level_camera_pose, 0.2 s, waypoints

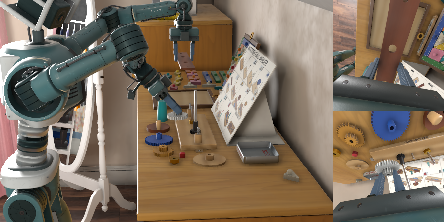R 29 508 1732, 65 76 2, -5 2 100, 25. L 64 429 2179, -1 100 0, 100 1 6, 51. Base. Camera 1660, 0 28 96, 100 1 0
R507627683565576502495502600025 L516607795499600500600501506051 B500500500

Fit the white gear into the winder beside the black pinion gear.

R500627692565576503495501600000 L516607795499600500600501506041
